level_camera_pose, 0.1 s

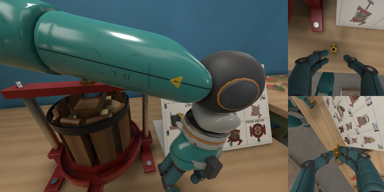R 360 13 200, 0 100 0, 28 0 96, 9, tips 0 -13 144, 12 14 146, -12 12 146. L 90 279 116, 0 100 -1, 98 0 19, 38, tips 0 28 146, 12 -27 147, -12 -27 147. Base. Head 0 28. Camera 345, 0 47 88, 100 0 0
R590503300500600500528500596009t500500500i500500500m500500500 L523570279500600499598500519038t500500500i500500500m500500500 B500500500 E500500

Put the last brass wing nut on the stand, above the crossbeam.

R590503300500600500528500596000t500517492i500484493m500487494 L522571279500600499598500519038i500500499
